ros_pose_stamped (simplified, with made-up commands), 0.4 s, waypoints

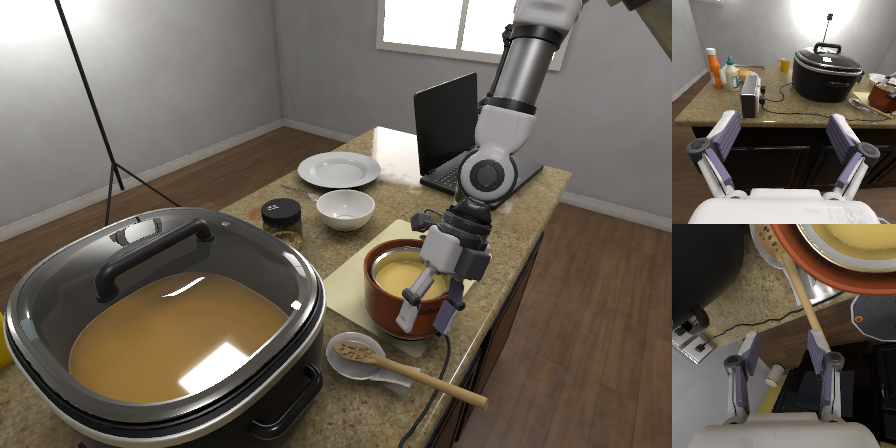R 484 -275 162, 36 27 -90, -90 -16 -40, 56. L 601 346 273, 62 -78 -7, -77 -63 7, 96. Camera 661 90 587, -11 -82 -55, -99 14 -1
right_pose: {position: {x: 0.4842, y: -0.2748, z: 0.1621}, orientation: {x: -0.758, y: 0.611, z: -0.057, w: 0.221}}
right_gripper: {position: 0.0557}
left_pose: {position: {x: 0.6015, y: 0.3457, z: 0.2728}, orientation: {x: 0.671, y: -0.292, z: 0.604, w: 0.317}}
left_gripper: {position: 0.0960}

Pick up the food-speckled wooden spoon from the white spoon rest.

right_pose: {position: {x: 0.4496, y: -0.2462, z: 0.1172}, orientation: {x: -0.858, y: 0.453, z: -0.155, w: 0.187}}
right_gripper: {position: 0.0559}
left_pose: {position: {x: 0.6016, y: 0.3466, z: 0.2725}, orientation: {x: 0.670, y: -0.292, z: 0.604, w: 0.317}}
